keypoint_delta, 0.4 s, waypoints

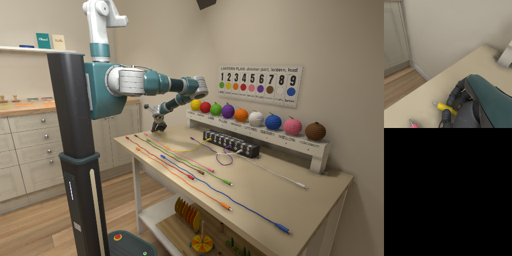R -250 429 1314, -43 89 16, 40 3 91, 1, tips 19 35 106, 18 57 108, 6 45 63, -10 42 56, -22 42 51. Base. Camera 442, 1 29 96, 100 -2 0

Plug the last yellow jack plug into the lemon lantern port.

R519516504506501511502500503t500505497i501496498m500501500r500501499l500500500 B500500500
